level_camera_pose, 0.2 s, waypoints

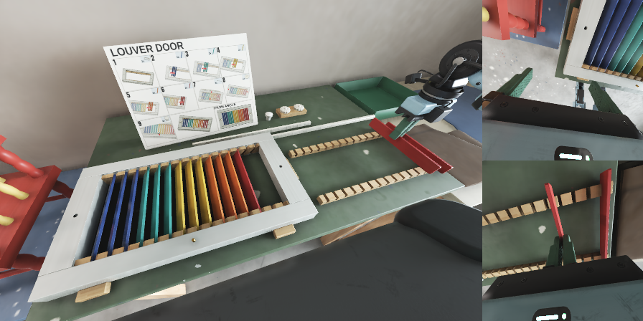R 483 334 379, -1 100 0, 96 1 28, 5. L -396 229 29, 0 100 0, 96 0 28, 110. Base. Camera 1257, 0 77 63, 100 0 0
R621583345499600500596501528005 L401557257500600500596500528110 B500500500

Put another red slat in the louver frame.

R610579343492600496596509528000
